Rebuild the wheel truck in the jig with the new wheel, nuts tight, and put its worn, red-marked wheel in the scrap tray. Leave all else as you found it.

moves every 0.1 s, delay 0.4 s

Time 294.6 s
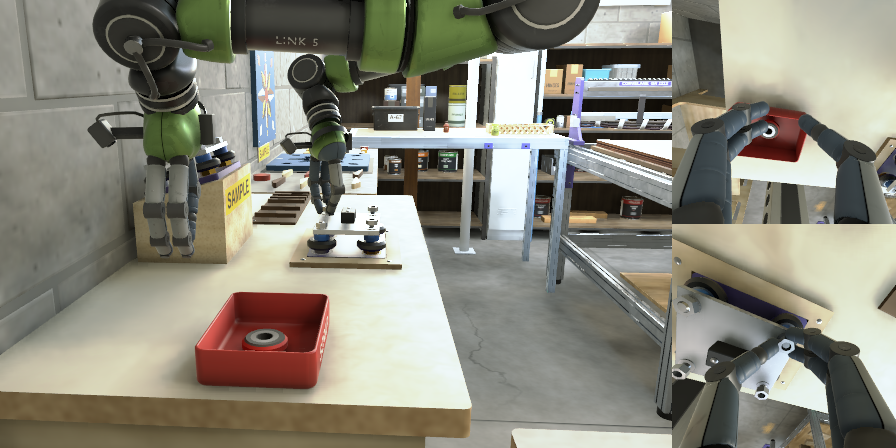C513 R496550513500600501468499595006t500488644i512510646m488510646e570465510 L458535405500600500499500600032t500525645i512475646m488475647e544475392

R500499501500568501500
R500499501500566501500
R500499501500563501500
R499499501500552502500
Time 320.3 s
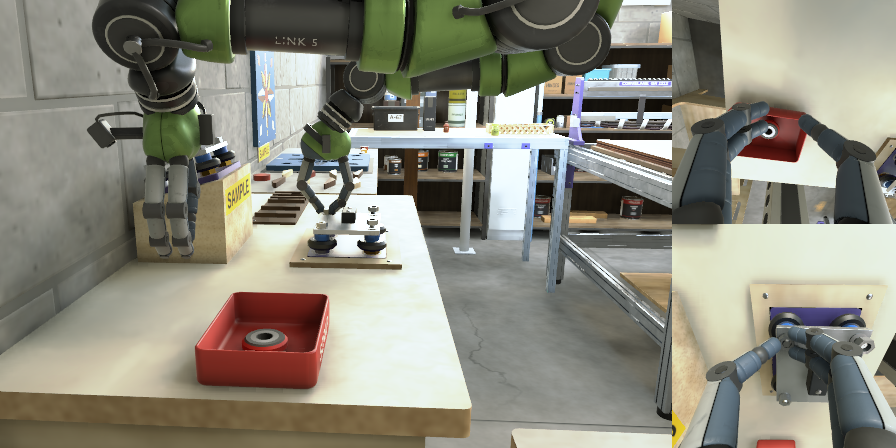C513 R495550514500600499600500503007t500488645i512513646m488512646e598479501 L458535405500600500499500600032t500525645i512475646m488475647e544475392

R502496499500445500500t500496500
R501497500500437500500t500496500i500502500m500503500
R501498499500433501500i500502500m500502500
R501498499499432501500m500502500
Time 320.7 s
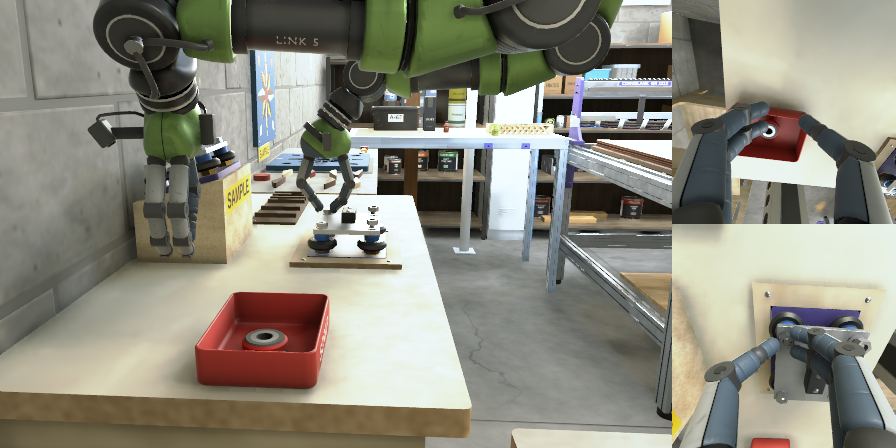C513 R495548514500600500599500511011t500486645i512515646m488514646e597479502 L458535405500600500499500600032t500525645i512475646m488475647e544475392

R502499499499432501500t500499500
R502498500499431500500
R502499500500431500500
R502498500500431500500
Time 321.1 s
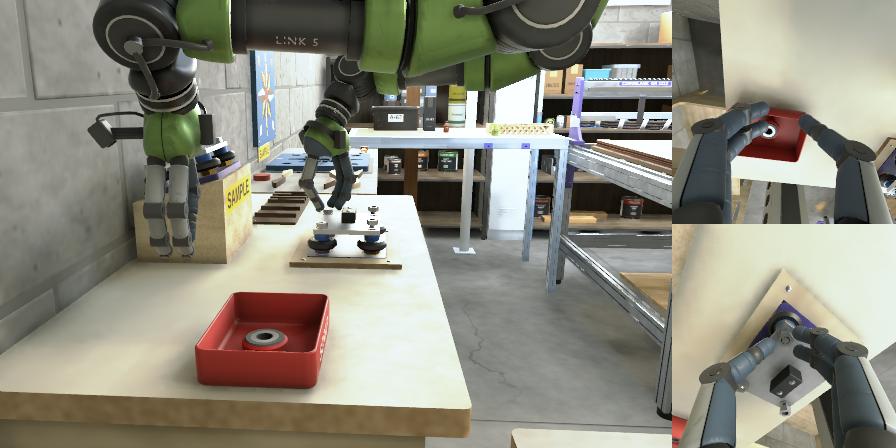C513 R495548513501600501570499571019t500481645i512518646m488517646e591477505 L458535405500600500499500600032t500525645i512475646m488475647e544475392

R503498500500432500500
R503498500500432499500
R503498500500432499500
R503498500500432499500
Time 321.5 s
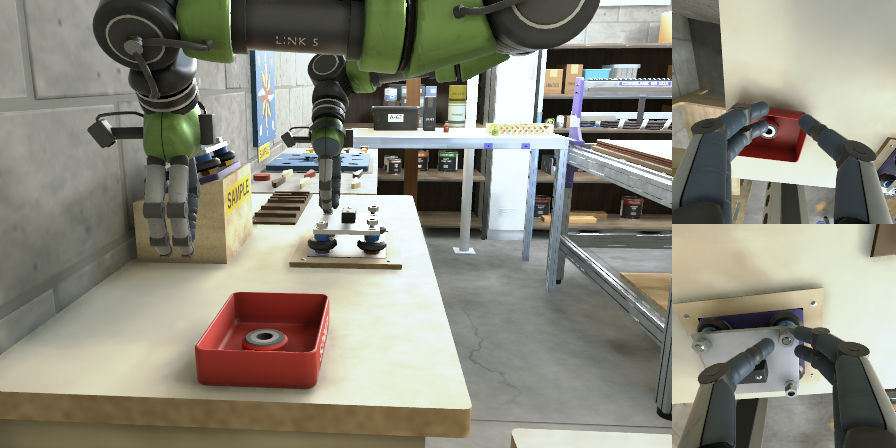C513 R496548513499600500497500600021t500481645i512519647m488519646e577470510 L458535405500600500499500600032t500525645i512475646m488475647e544475392

R503498501500432499500
R503498501500432499500
R502498501500431500500
R503499501500431500500
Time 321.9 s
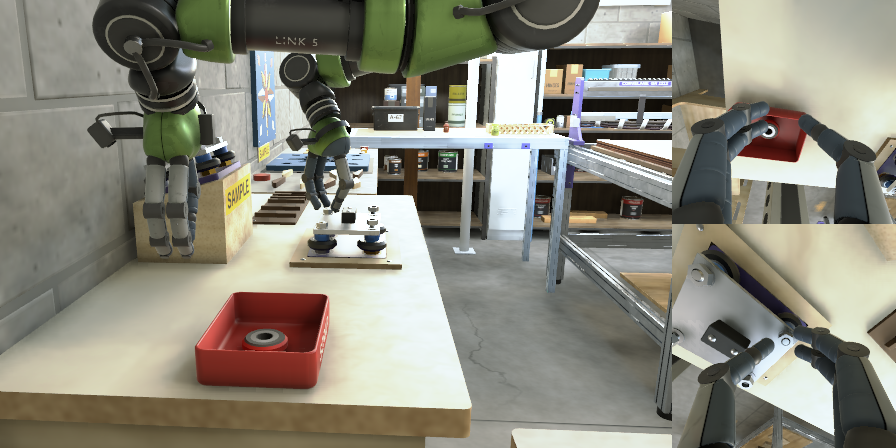C513 R496548513499600500427499568021t500481645i512519647m488519646e563460509 L458535405500600500499500600032t500525645i512475646m488475647e544475392

R503499502500432500500
R502498502501432500500
R501498502501432500500
R501499502501432500500
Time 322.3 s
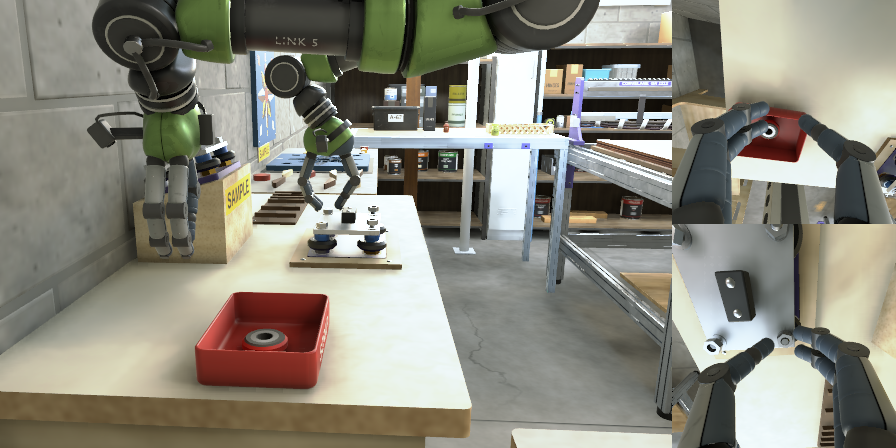C513 R496548514499600500400499495021t500481645i512519647m488519646e557455504 L458535405500600500499500600032t500525645i512475646m488475647e545475392

R501499501501432500500
R501499501501432500500
R501499501501431501500
R501499501500432501500
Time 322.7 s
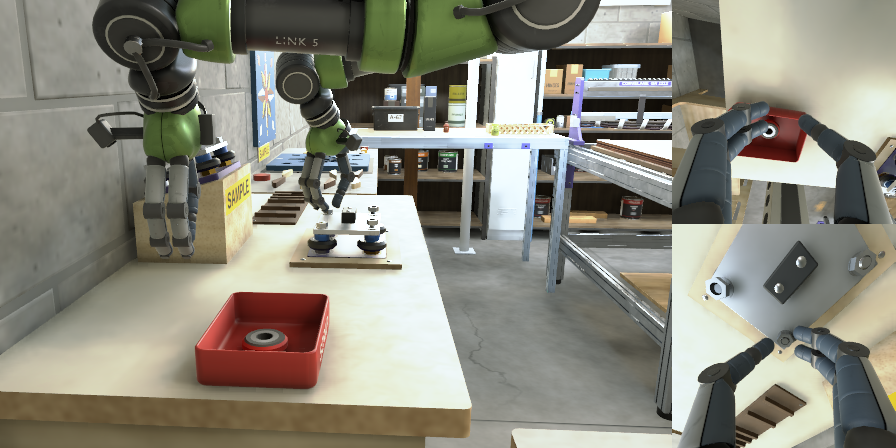C513 R496548514500600499434499425021t500481645i512519647m488519646e567464499 L458535405500600500499500600032t500525645i512475646m488475647e545475392

R501499501501448501500
R501499501501470501500
hold
hold
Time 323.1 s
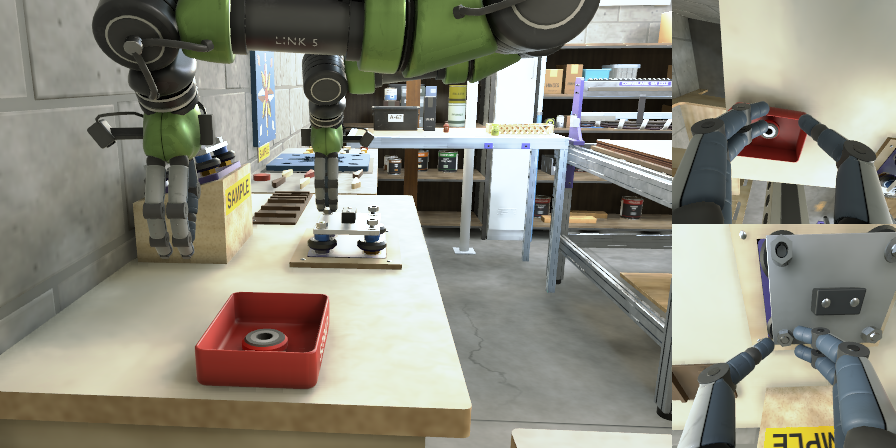C513 R495548514501600499508499400021t500481645i512519647m488519646e582473497 L458535405500600500499500600032t500525645i512475646m488475647e544475392

hold
hold
hold
hold
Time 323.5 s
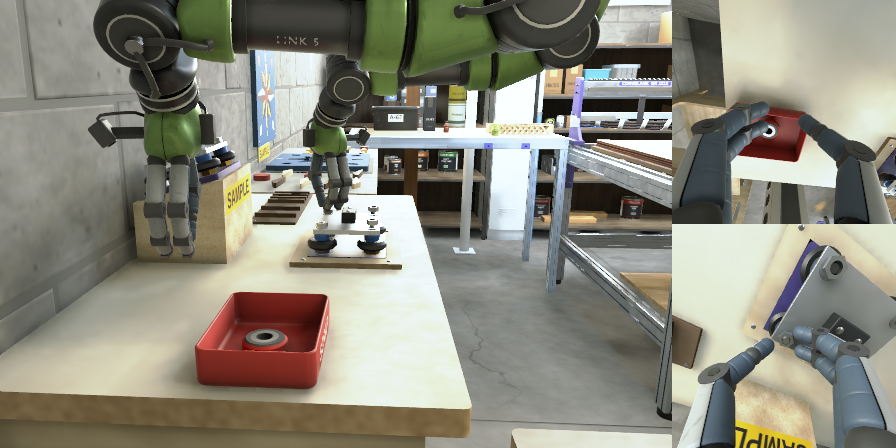C513 R496547514500600500552500415021t500481645i512519647m488519646e590477498 L458535405500600500499500600032t500525645i512475646m488475647e544475392

R502500500
hold
hold
R501500501
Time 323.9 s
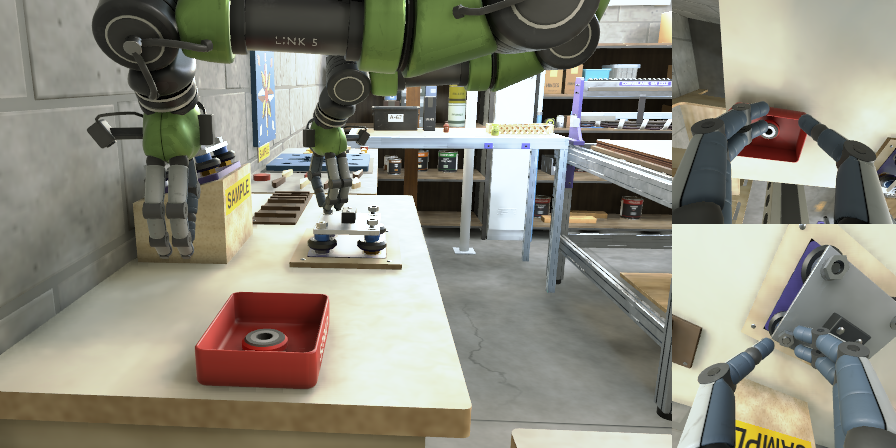C513 R495547514500600500552500415021t500481645i512519647m488519646e590477498 L458535405500600500499500600032t500525645i512475646m488475647e544475392

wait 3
R501502500499496500500t500504500i500495500m500496500
R501504500499493500500
R501505500500493500500i500495500
Rt500504501i500495500m500496501
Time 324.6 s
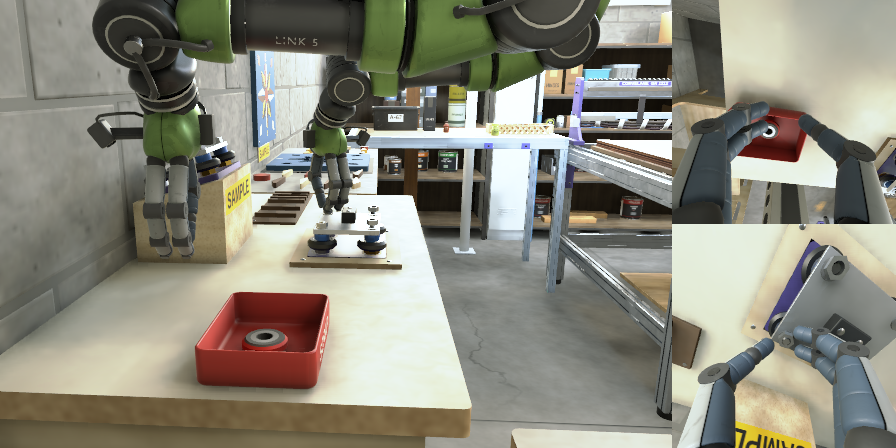C513 R496548514500600500552500415021t500481645i512519647m488519646e590477498 L458535405500600500499500600032t500525645i512475646m488475647e544475392

Ri500496500m500496501
Rt500504500i500501500m500496500
R501499501500502500500t500508496i500493497m500494497
R501499501500507500500t500515492i500487494m500489494
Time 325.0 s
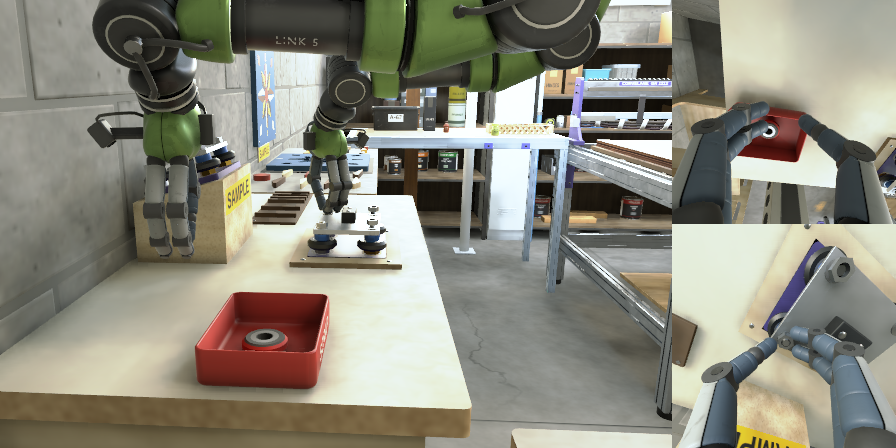C513 R495549514500600500557500418014t500484645i512515647m488515646e591477498 L458535405500600500499500600032t500525645i512475646m488475647e544475392

R502499501499525500500i500486494
R503499500499545500500i500488495m500489495
R503499500500560500500t500515493i500486495m500487495
R503499500501566500500t500517491i500486494m500486494
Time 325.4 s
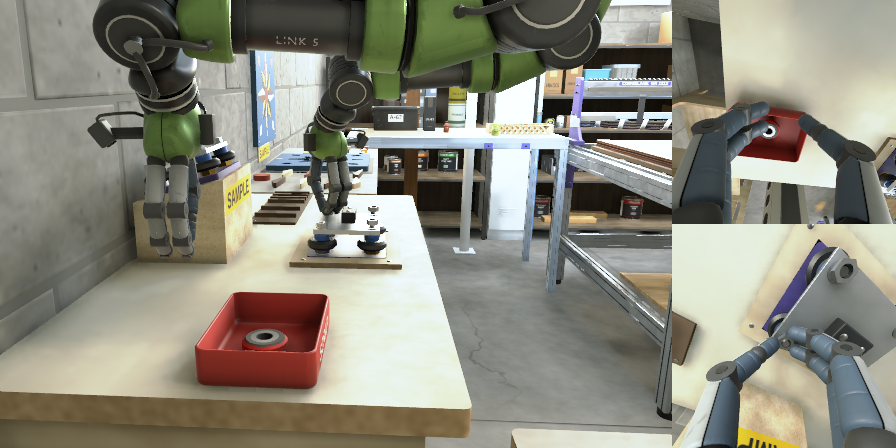C513 R495549514500600500558500418009t500487646i512513647m488513647e591477498 L458535405500600500499500600032t500525645i512475646m488475647e544475392

R503499500501568499500t500520489i500483492m500484492
R503499500500568499500t500523487i500482491m500482491
R503500499500568499500t500523486i500479489m500480490
R503503500500568499500t500518490i500481491m500482492
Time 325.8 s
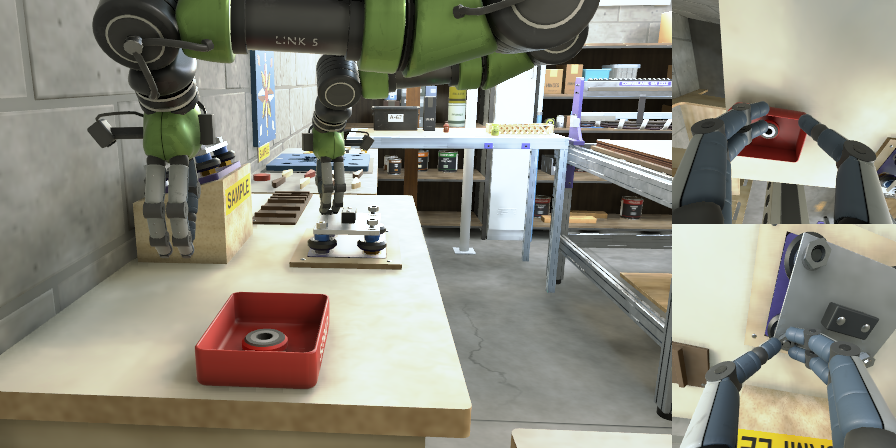C513 R496550514500600499520499402005t500488644i512510646m488511646e584474497 L458535405500600500499500600032t500525645i512475646m488475647e544475392

R503503499500569499500t500519489i500481490m500482491
R503504499499569500500t500520489i500480490m500481491
R503504499499569500500
R503505499499568501500
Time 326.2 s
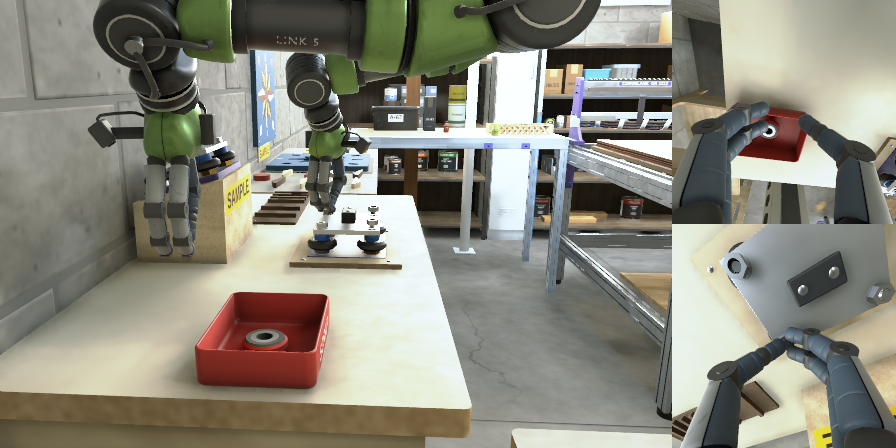C513 R496549514499600500444499417000t500493641i512509645m488510645e569465498 L458535405500600500499500600032t500525645i512475646m488475647e544475392

R502505499499567500500
R502505499498564500500
R502505499498556500500
R502505500498546500500
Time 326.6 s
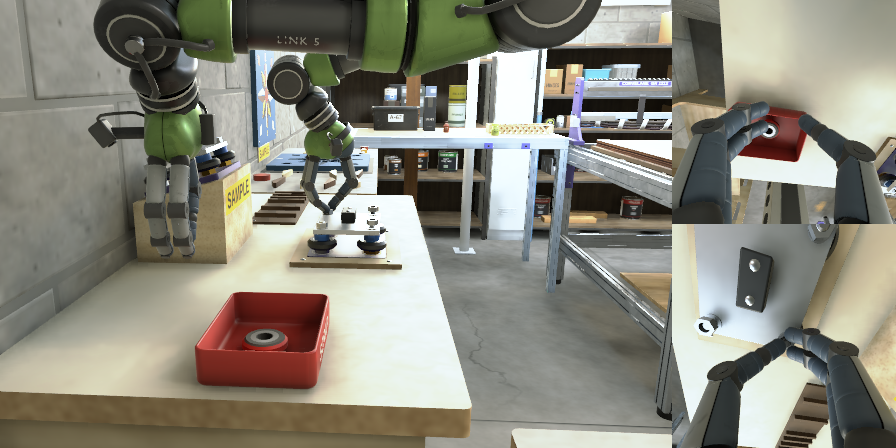C513 R496549514499600501402499483000t500493641i512509645m488509645e556454504 L458535405500600500499500600032t500525645i512475646m488475647e544474392

R502505500499539500500
R502505499499535501500
R502505499500535501500t500519489i500481490m500482491
R502505500500534501500
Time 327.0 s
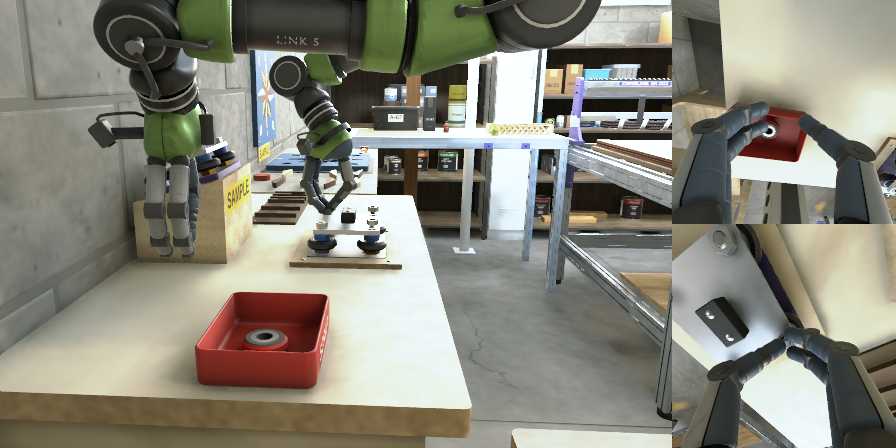C513 R496549513500600501416500554000t500493641i512509645m488509645e557455509 L458535405500600500499500600032t500525645i512475646m488475647e544475392

R502505500499535501500
R502505500499535501500
R502505500500535501500
R501504500500535501500
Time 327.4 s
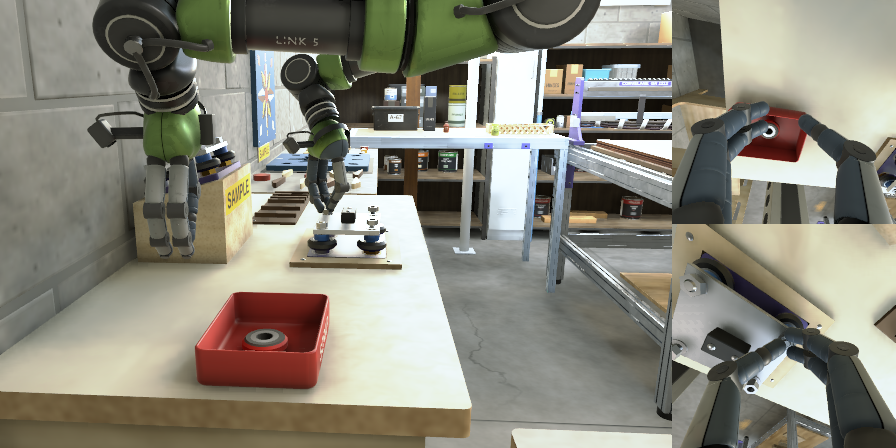C513 R496549513501600500446500584000t500493641i512509645m488509645e565461511 L458535405500600500499500600032t500525645i512475646m488475647e544475392

R501505500500535501500
R501504500500533501500
R502504500500524500500
hold
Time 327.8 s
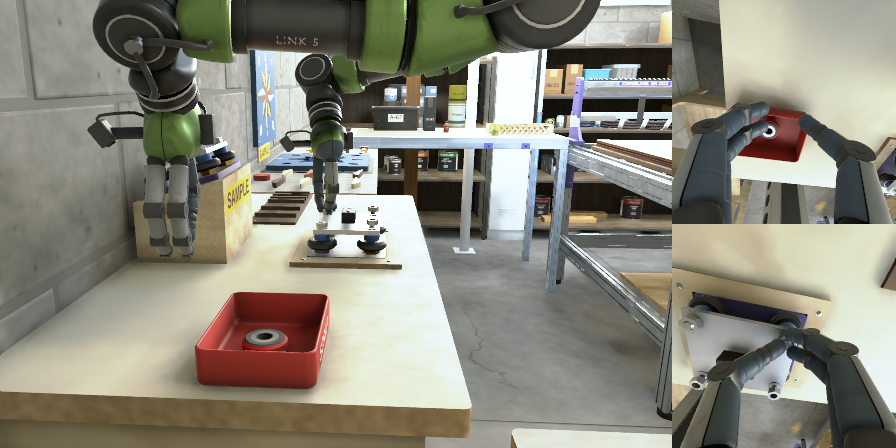C513 R496549513500600500483500599000t500493641i512509645m488510645e572467510 L458535405500600500499500600032t500525645i512475646m488475647e544475392

hold
R503505500500502501500
hold
hold
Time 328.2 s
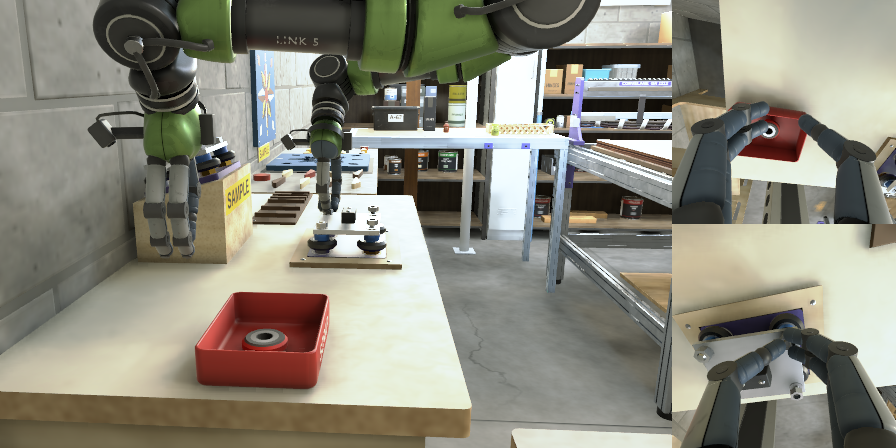C513 R495549513500600500519500598000t500493641i512508645m488511645e580471509 L458535405500600500499500600032t500525645i512475646m488475647e544475392

hold
Rt500516491i500485492m500482491
R503505501500500500500t500504498i500496497m500493496
Rt500490503i500509501m500505500
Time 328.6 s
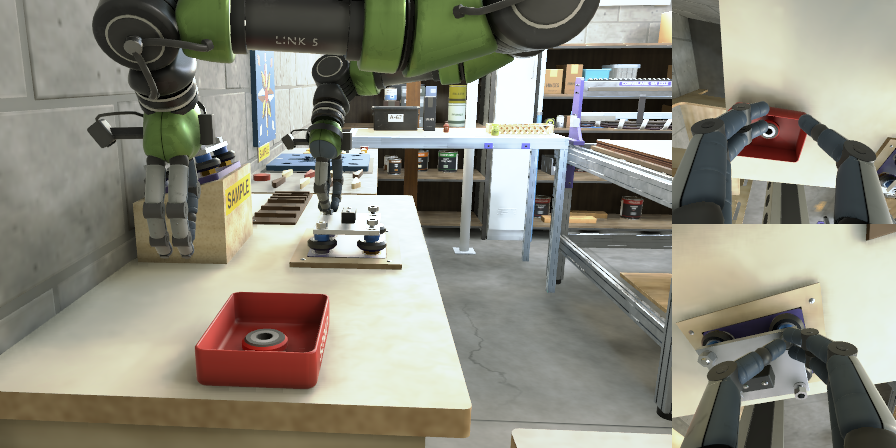C513 R495549513500600500523500597000t500493641i512508645m488512646e581472509 L458535405500600500499500600032t500525645i512475646m488475647e544475392

R503504501t500484505i500514502m500510502
R503498500t500482506i500516503m500511502
R503491500t500482505i500515503
R501480500t500493501
R501475500t500500499i500501500m500501500
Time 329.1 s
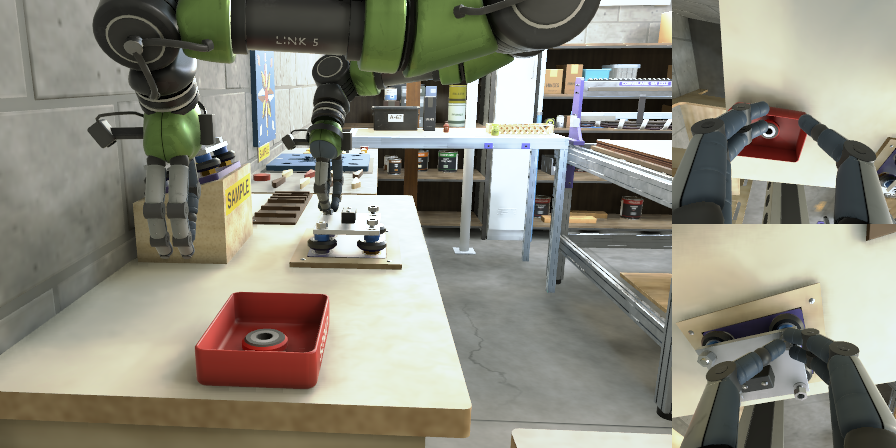C513 R495549513500600499523501597002t500492641i512509644m488513645e580472509 L458535405500600500499500600032t500525645i512475646m488475647e544475392

R501481500t500503499i500497499m500499500
hold
hold
Rt500501500
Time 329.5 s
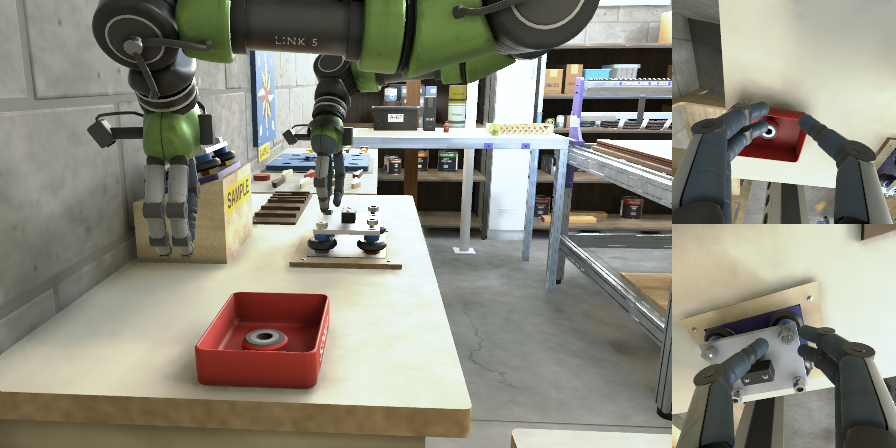C513 R496546513500600500523500597033t500474646i512525647m488523647e582472509 L458535405500600500499500600032t500525645i512475646m488475647e544475392

hold
hold
hold
B499500500
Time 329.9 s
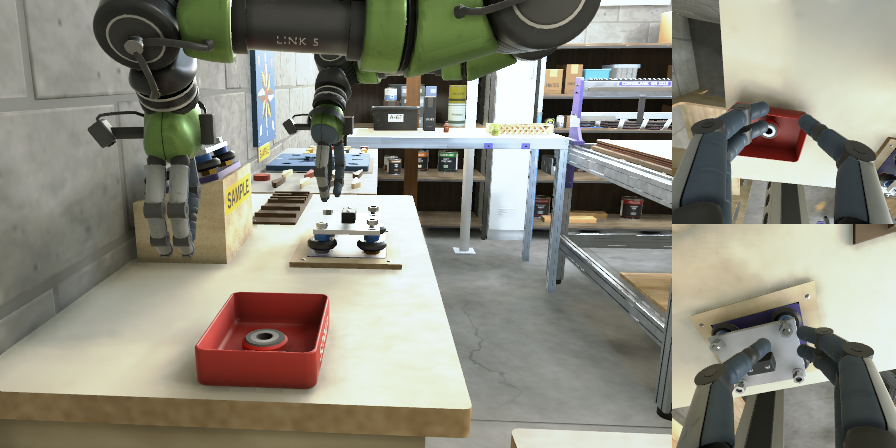C513 R496542513500600500523500597028t500477645i512522646m488522647e583473508 L458535405500600500499500600032t500525645i512475646m488475647e544475392

B491497500
B477492501
B463487502
B457485502
B461486501
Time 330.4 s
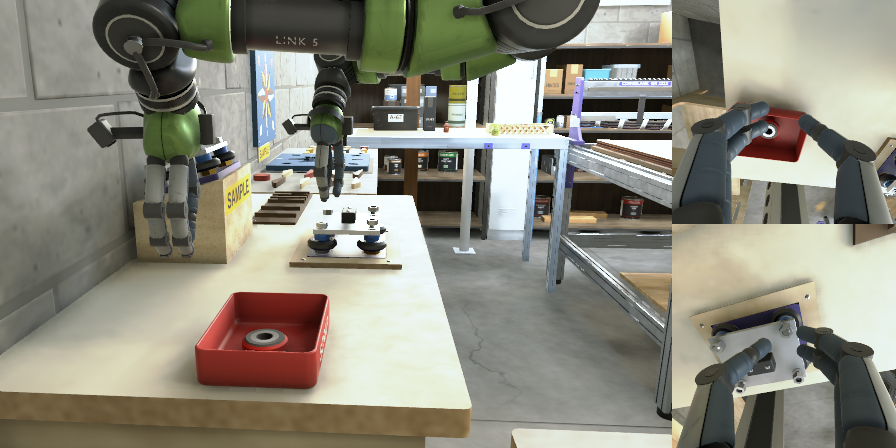C513 R496542513500600500523500597027t500477645i512522646m488521647e583473508 L458535405500600500499500600032t500525645i512475646m488475647e545475392

B473491501
hold
hold
hold
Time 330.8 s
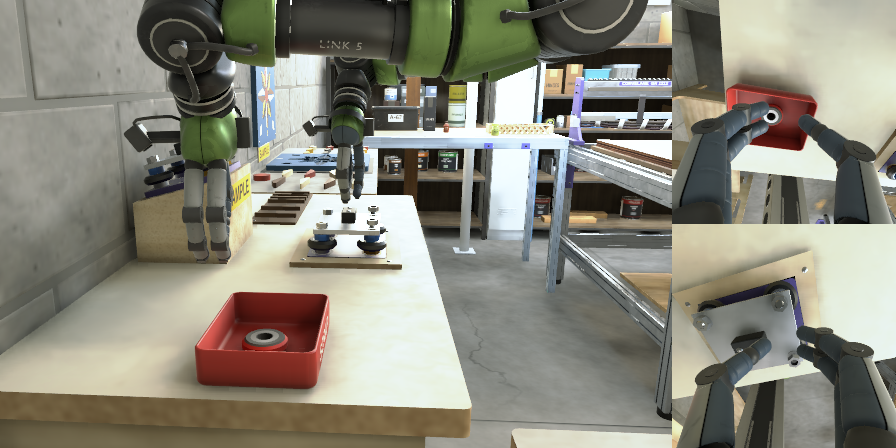C513 R508542512500600500523500597027t500477645i512522646m488521647e597473507 L471536404500600500499500600032t500525645i512475646m488475647e559475392

hold
hold
hold
hold
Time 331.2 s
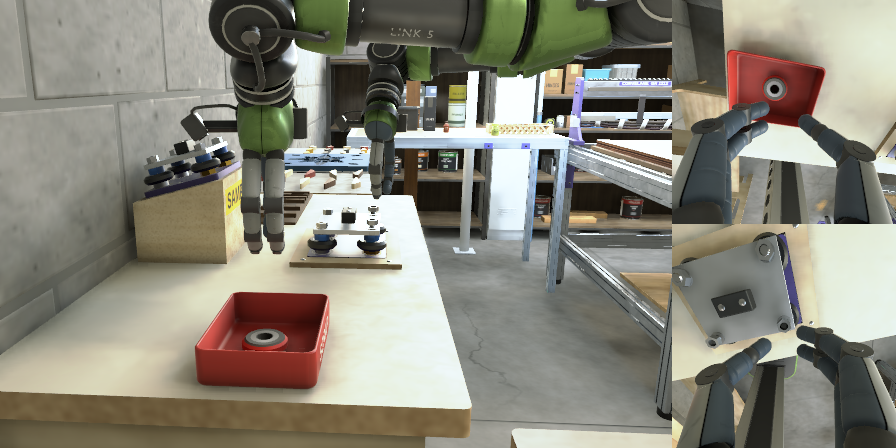C513 R518541511499600500523501597027t500477645i512522646m488521647e603472507 L481534403499600500499500600032t500525645i512475646m488475647e565474391

R503498501
hold
hold
hold
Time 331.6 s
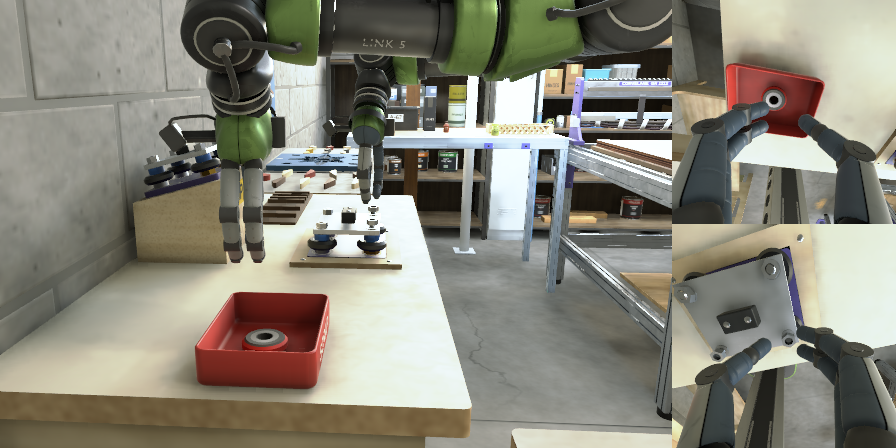C513 R515543511500600500523500597027t500477645i512522646m488521647e603473507 L478535403500600500499500600032t500525645i512475646m488475647e565475391

hold
R504498500501478502500
R504498501502455504500
R502499501503438507500
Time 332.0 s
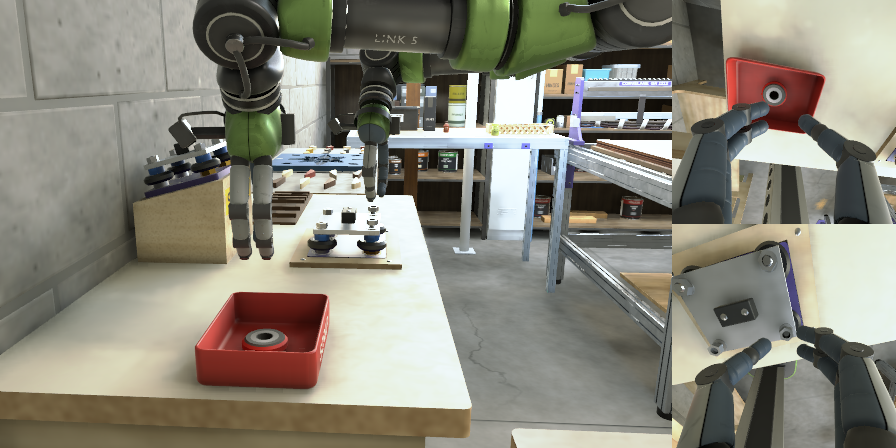C513 R516542512500600500523500597027t500477645i512522646m488521647e603473507 L479535403500600500499500600032t500525645i512475646m488475647e565474391

R500500501505433508500
R500501500507432509500
R501500500509432510500
R503500500511432510500
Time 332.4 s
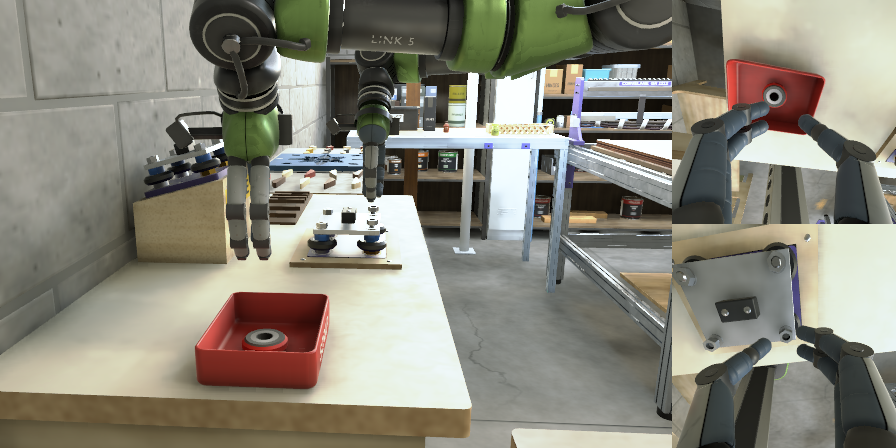C513 R516542512498600501503499600027t500477645i512522646m488521647e600472508 L479535403500600500499500600032t500525645i512475646m488475647e565475391

R504499500513433508500
R503499500514433503500
R501500500513433496500
R500501501512432491500
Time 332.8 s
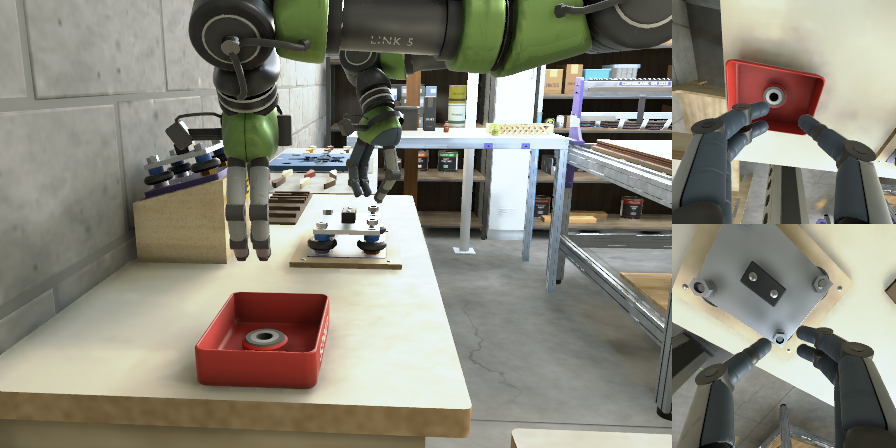C513 R515543512486599502431489572027t500477645i512522646m488521647e595469506 L478535403500600500499500600032t500525645i512475646m488475647e565475391

R499501501511432488500
R500500501509432488500
R501499501507432488500
R502499501505432489500
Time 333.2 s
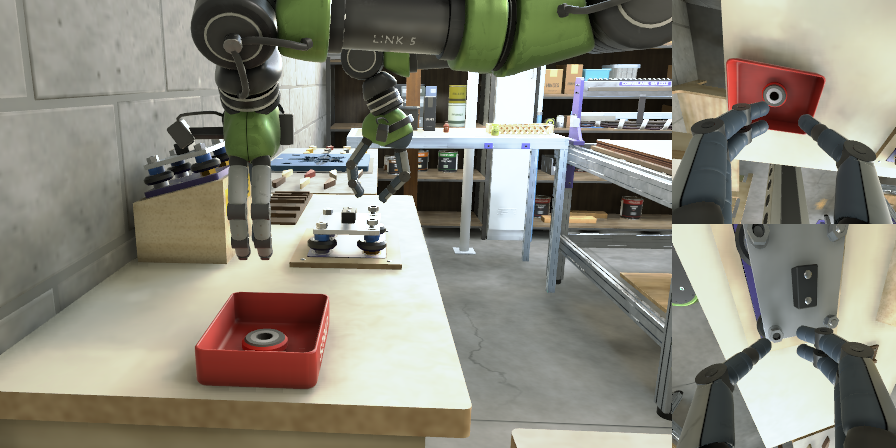C513 R516543512478598502402478500027t500477645i512522646m488521647e596470502 L479535403500600500499500600032t500525645i512475646m488475647e565475391

R502500501503432490500
R502500501502432494500
R502501501501431497500
R502501501501431500500
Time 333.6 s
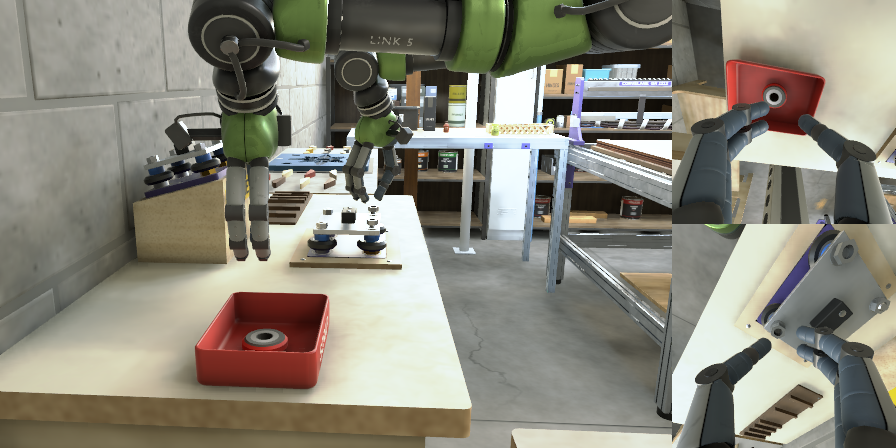C513 R515543512491600500431494428027t500477645i512522646m488521647e593468498 L478535403500600500499500600032t500525645i512475646m488475647e565475391

R502501502501432500500 L501499501
R502501502501433501500
R502503502500438501500
R501509502500457502500
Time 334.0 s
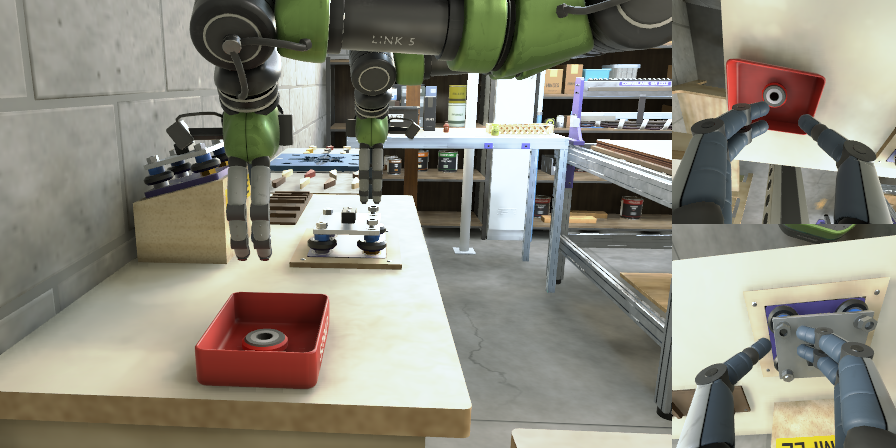C513 R515544512500600499503499400027t500477645i512522646m488521647e602473496 L478535403500600500499500600032t500525645i512475646m488475647e565475391

R501514501500477501500
R501512501
R501507500
hold
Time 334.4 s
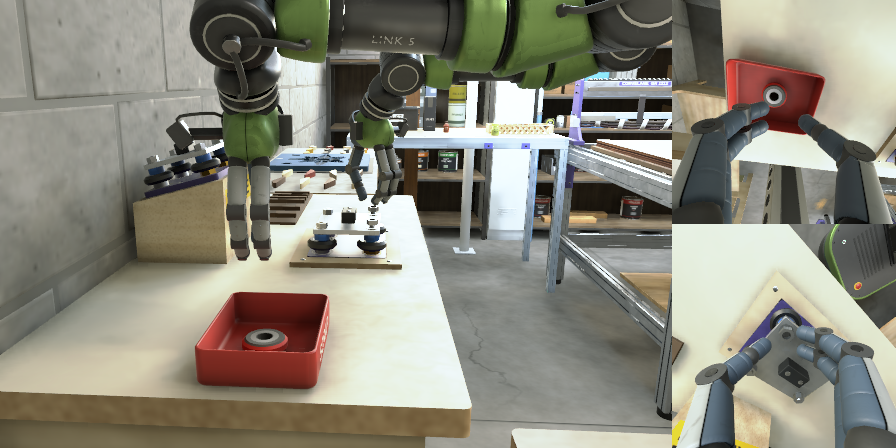C513 R516544513501600500573499432027t500477645i512522646m488521647e614478498 L478535403500600500499500600032t500525645i512475646m488475647e565475391

hold
hold
hold
hold
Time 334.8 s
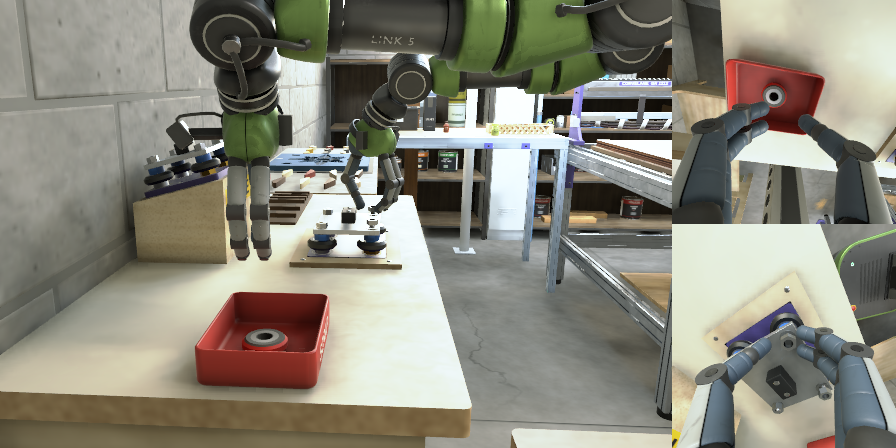C513 R516548513500600500585500448027t500477645i512522646m488521647e616479498 L478535403500600500499500600032t500525645i512475646m488475647e565475391

R502501500500503501500t500508500i500492500m500491500
R502502500500505501500t500502500i500499500m500498500
Rt500507498i500495499m500494498
R502501500500503500500t500505500i500495500m500494500
Rt500504500i500496500m500495500
Rt500503501i500496501
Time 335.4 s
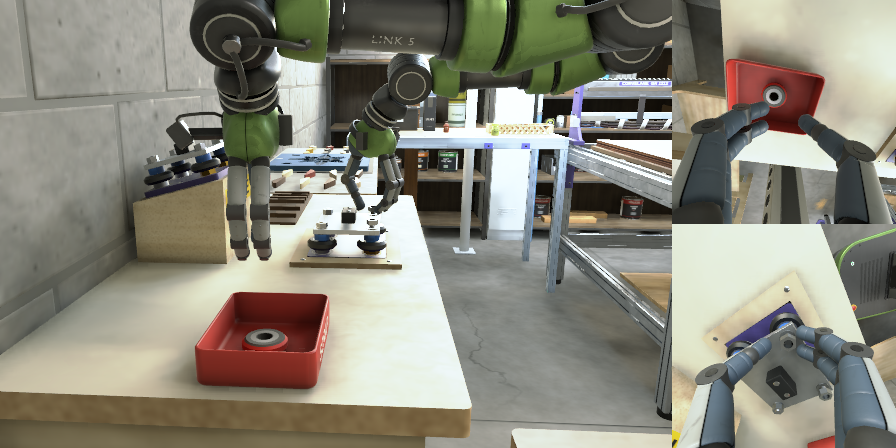C513 R516548513500600500585500447025t500479645i512521646m488520647e616479498 L478535403500600500499500600032t500525645i512475646m488475647e565475391

R501500501500502500500t500501500i500499500
R501500501500506500500t500506497i500495498m500494498
R502500501500525500500t500509495i500492496m500492496
R502500501500545500500i500493497
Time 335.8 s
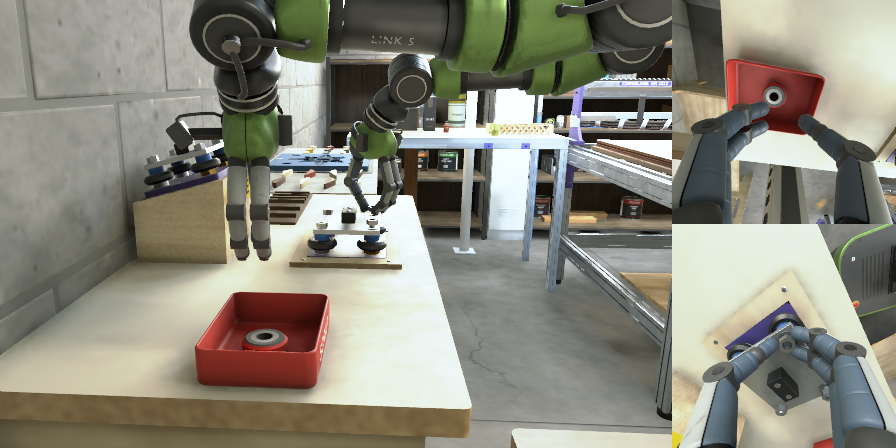C513 R516549513500600500583500444012t500485645i512515646m488514647e616479498 L478535403500600500499500600032t500525645i512475646m488475647e565475391

R502499502500561500500t500509497i500493498m500492497
R503499502500567500500
R503498501500569500500t500510497m500492498
R503499501501569500500t500508497
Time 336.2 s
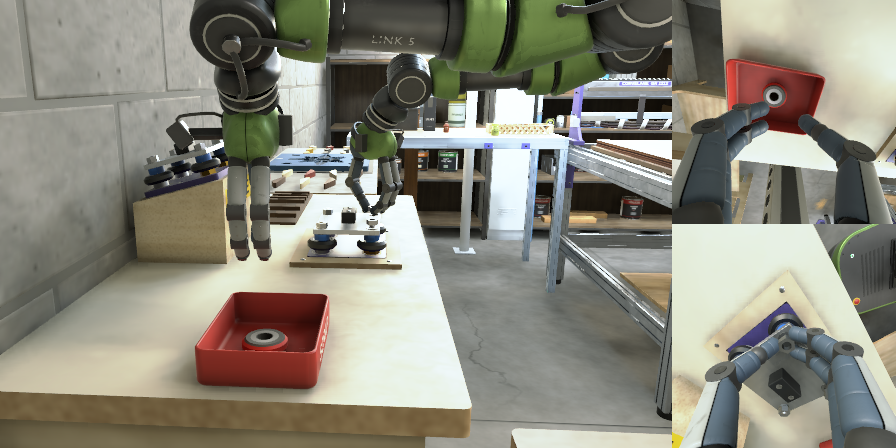C513 R516549513500600500577500437008t500488644i512513646m488512646e615478498 L478535403500600500499500600032t500525645i512475646m488475647e565475391

R503499500501568500500
R503499500500568500500t500510496i500492497m500491496
R503499500500568500500t500512495i500491497m500490496
R503499499499569499500t500513494i500490496m500489495
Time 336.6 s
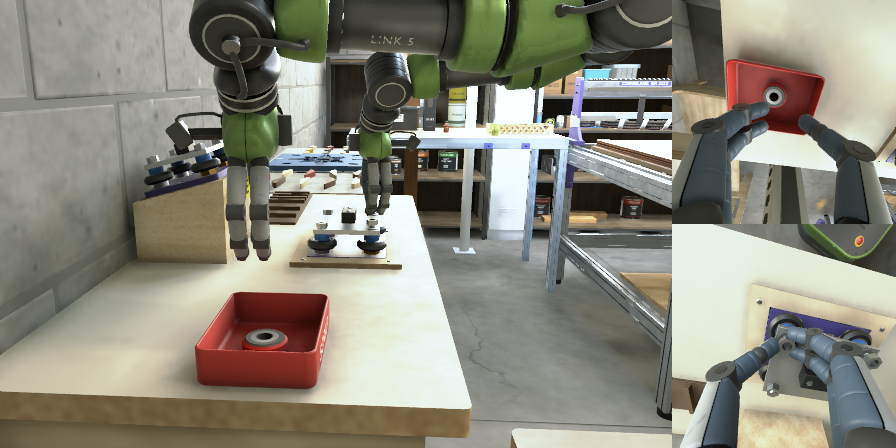C513 R517549513500600499515499401007t500488644i512513646m488512646e604474496 L478535403500600500499500600032t500525645i512475646m488475647e565475391

R503499499499569499500
R503499499499569499500
R503499498499569500500
R502498498499569500500
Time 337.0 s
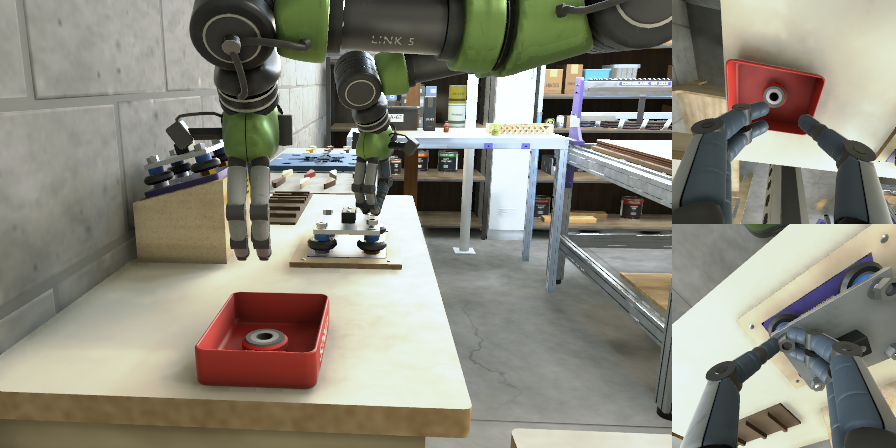C513 R517550513499600500439499420006t500488644i512512646m488511646e589466497 L478535403500600500499500600032t500525645i512475646m488475647e565475391

R502498498499569500500
R501499498499569500500t500508497i500495498m500492497
R501499498499568500500
R500499498499568500500
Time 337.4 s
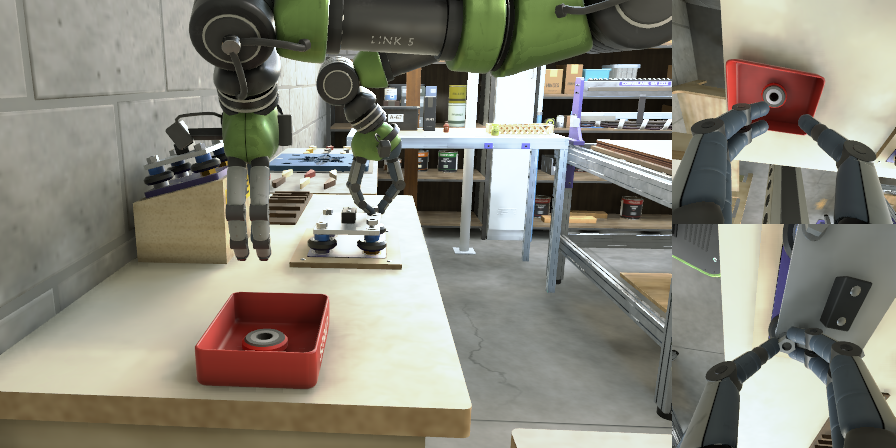C513 R517550512499600500401499488006t500488644i512512646m488511646e579456503 L478535403500600500499500600032t500525645i512475646m488475647e565475391

R500499499499568500500
R500499499499569500500i500494498
R500499499499569500500
R499499500499569500500t500509496
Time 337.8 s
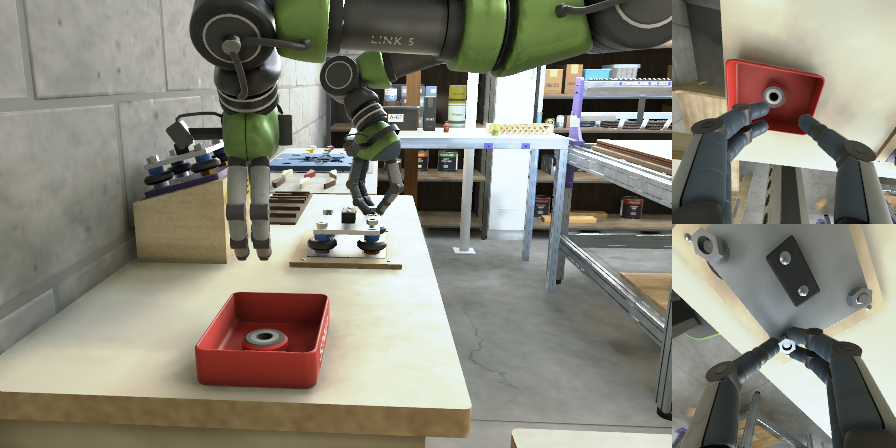C513 R517550512499600501423499564006t500488644i512512646m488511646e583460508 L478535403500600500499500600032t500525645i512475646m488475647e565475391

R499499500499569500500t500510496i500493498m500491497
R500499500500568501500t500508497i500494498m500492497
R500499501500568501500t500509496
R500499501500568501500t500508497
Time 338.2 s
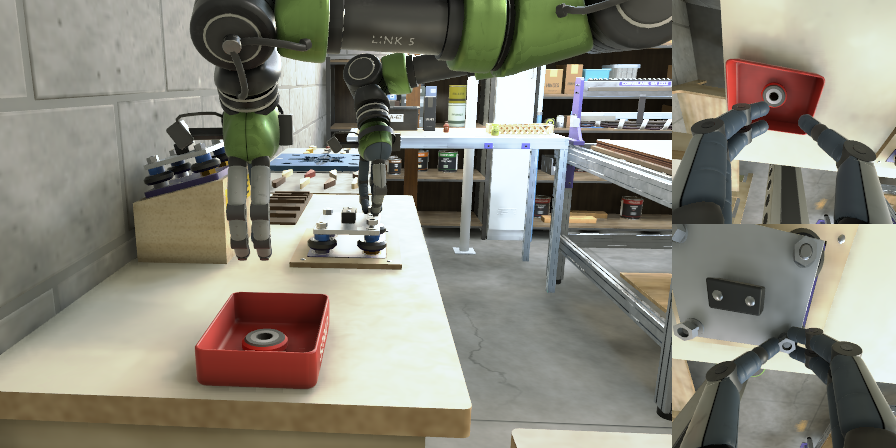C513 R517550511500600501492499600007t500488644i512512646m488512646e596469508 L478535403500600500499500600032t500525645i512475646m488475647e565475391

R500499502500566501500t500510496i500493497m500491496
R500499502500562501500t500512495i500491497m500489496
R500499501500547502500t500513494i500490496m500489495
Ri500491496
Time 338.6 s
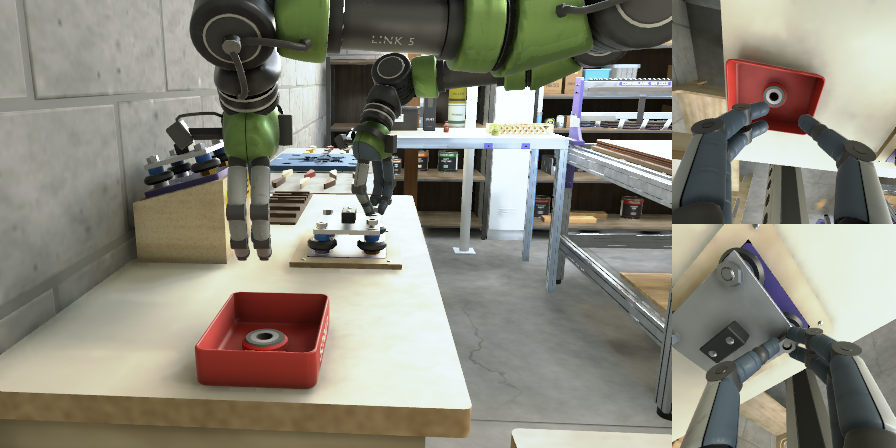C513 R516550512501600501566499575007t500488644i512512646m488512646e610476505 L478535403500600500499500600032t500525645i512475646m488475647e565475391

R500499500500511501500t500510496i500492497m500490496
Rt500508497i500494498m500492497
Rt500509497i500493498
R501499500t500510496i500492497m500490496
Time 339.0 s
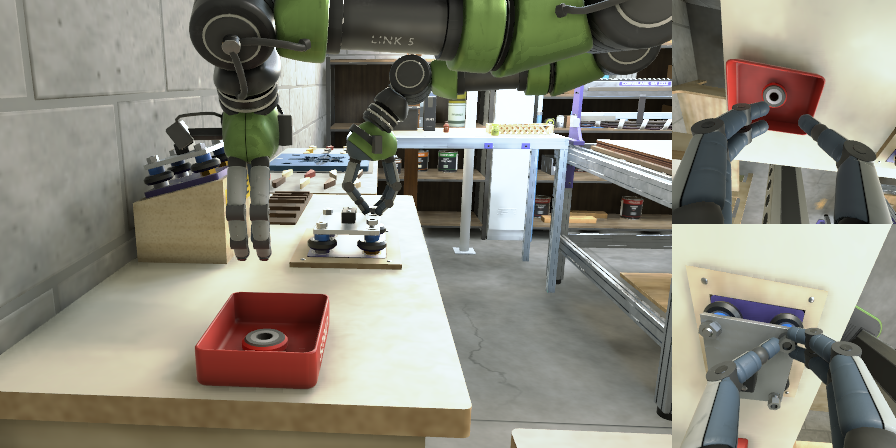C513 R516550512500600500599500513006t500489644i512512646m488511646e618479501 L478535403500600500499500600032t500525645i512475646m488475647e565475391

Rt500507497i500494498m500493498
R502499500500499500500t500501499i500498499m500498499
R502498500500498500500t500499500i500501500m500501500
R502498500500497500500t500497500i500502500m500502500
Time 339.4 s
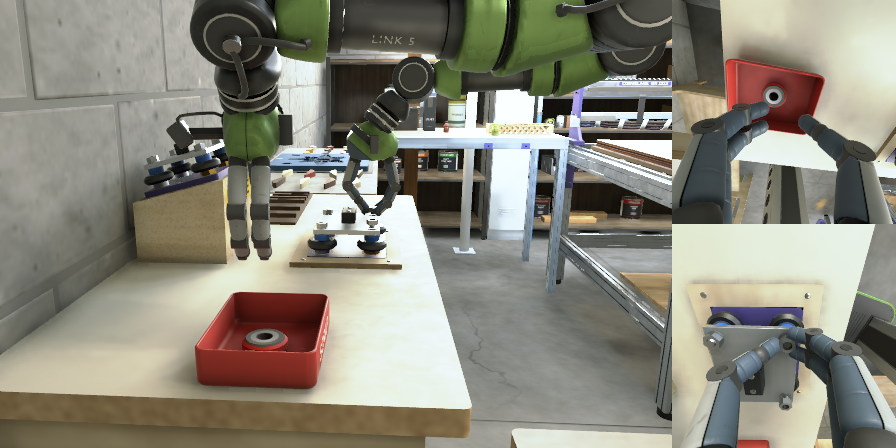C513 R516550512500600500600500503006t500489644i512512646m488512646e618479500 L478535403500600500499500600032t500525645i512475646m488475647e565475391

R502497500500491500500t500497500i500503500m500503500
R503496500500475500500t500496500i500504500m500504500
R503495499500458500500i500504500m500504500
R502495499500444500500
R501497499500437500500t500498500m500502500
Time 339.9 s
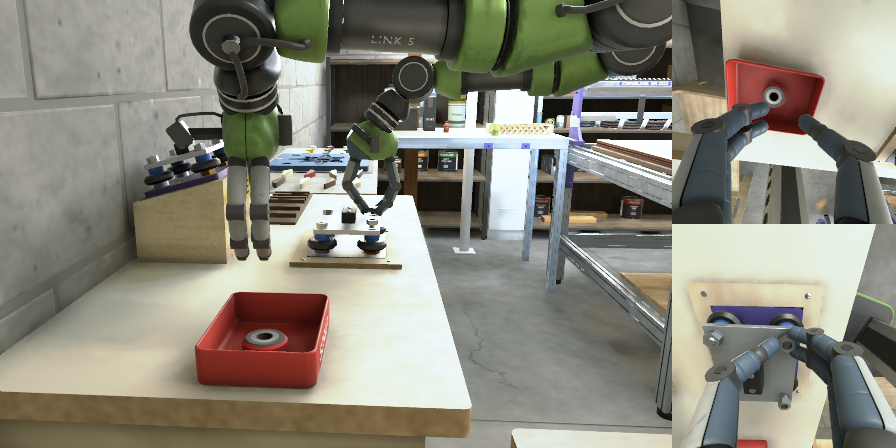C513 R516549512500600500600500505010t500487645i512514647m488513647e618479500 L478535403500600500499500600032t500525645i512475646m488475647e565475391

R500498500500433501500
R501499499499432501500t500498500
R502499499499432500500
R502498499499432500500t500499501m500501500
